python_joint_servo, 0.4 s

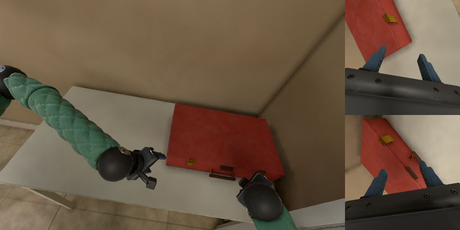R joints 111 93 -107 127 -122 75 -27, 635 -599 218, 54 -26 -80, -72 35 -60, 70. L joints 93 13 -89 122 56 -78 -15, 586 -239 224, 48 -38 -79, -62 49 -61, 70. Torso joints 598. Base. Camera 357 -303 799, 64 10 -76, 30 -95 12
right.servo_j([1.929, 1.625, -1.868, 2.210, -2.125, 1.310, -0.474])
right.gripper.move(0.070)
left.servo_j([1.614, 0.229, -1.555, 2.133, 0.978, -1.370, -0.265])
left.gripper.move(0.070)
torso.move(0.598)
base.move(0.000, 0.000, 0.000)

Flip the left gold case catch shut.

right.servo_j([1.939, 1.616, -1.845, 2.213, -2.069, 1.346, -0.487])
left.servo_j([1.632, 0.281, -1.524, 2.161, 1.068, -1.370, -0.322])
